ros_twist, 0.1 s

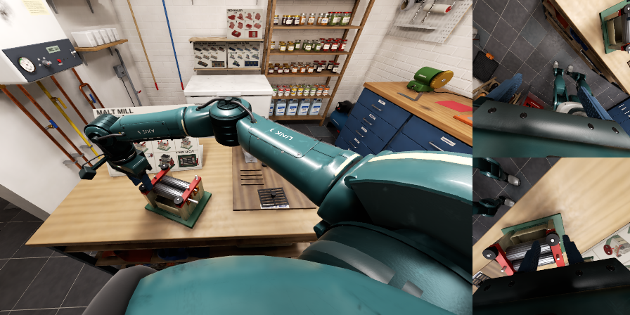R 533 48 150, 1 -1 -100, 82 58 0, 44. L 298 271 368, 0 0 -100, 0 -100 0, 110. Base. Head -32 43. Camera 100 -44 566, 62 -39 -68, -53 -85 0

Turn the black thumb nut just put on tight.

right_twist: {linear: {x: 0.000, y: 0.000, z: 0.000}, angular: {x: 0.00, y: 0.00, z: 0.00}}
right_gripper: {position: 0.044}
left_twist: {linear: {x: 0.000, y: 0.000, z: 0.000}, angular: {x: 0.00, y: 0.00, z: 0.00}}
left_gripper: {position: 0.110}
cmd_vel: {linear: {x: 0.000, y: 0.000}, angular: {z: 0.00}}
head: {pan: 0.00, tilt: 0.00}
